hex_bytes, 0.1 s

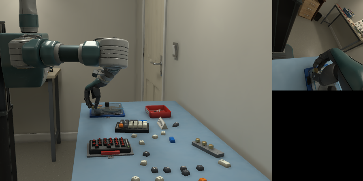R -198 342 1335, 0 100 0, -86 0 51, 12, tips 14 32 124, 24 59 126, 6 59 125, -10 42 56, -22 42 51. Base. Camera 1246, 0 20 98, 100 -1 0

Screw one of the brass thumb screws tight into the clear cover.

7FA8007FF7FE7F75A1C698007EC80080081780080081C8008067ED813800800800800800800
